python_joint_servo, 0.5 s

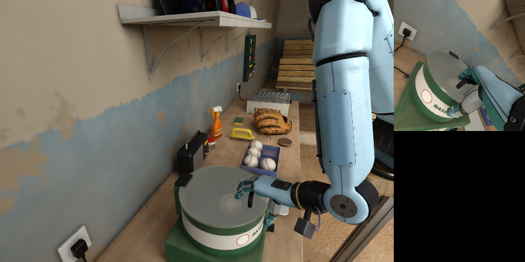R joints -27 36 37 142 84 -80 -12, 540 175 226, 37 -16 -92, 85 -33 40, 81, tips 15 -1 125, 21 94 125, 4 95 125, -12 94 121, -27 101 104. Torso joints 788. Camera 499 613 661, 37 -82 -43, -92 -40 -4
arm.servo_j([-0.476, 0.621, 0.647, 2.482, 1.458, -1.395, -0.214])
arm.gripper.move(0.081)
arm.move_thumb(0.015, -0.001, 0.125)
arm.move_index(0.021, 0.094, 0.125)
arm.move_middle(0.004, 0.095, 0.125)
arm.move_ring(-0.012, 0.094, 0.121)
arm.move_little(-0.027, 0.101, 0.104)
torso.move(0.788)

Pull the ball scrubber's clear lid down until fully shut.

arm.servo_j([-0.400, 0.405, 0.717, 2.479, 1.570, -1.280, -0.396])
arm.gripper.move(0.096)
arm.move_thumb(0.015, -0.008, 0.124)
arm.move_index(0.021, 0.102, 0.125)
arm.move_middle(0.004, 0.104, 0.126)
arm.move_ring(-0.012, 0.102, 0.122)
arm.move_little(-0.029, 0.099, 0.105)
